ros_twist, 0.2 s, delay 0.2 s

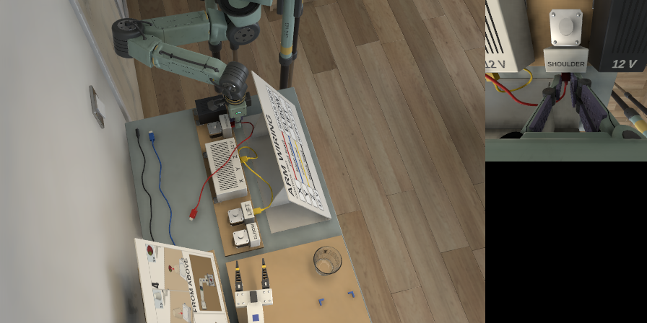R 505 53 64, 0 0 -100, -89 -45 0, 15. Base. Camera 1286 298 1504, -40 -12 -91, -24 97 -2

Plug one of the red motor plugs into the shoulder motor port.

twist: {linear: {x: 0.000, y: -0.001, z: 0.005}, angular: {x: 0.01, y: 0.00, z: 0.00}}
gripper: {position: 0.027}
cmd_vel: {linear: {x: 0.000, y: 0.000}, angular: {z: 0.00}}
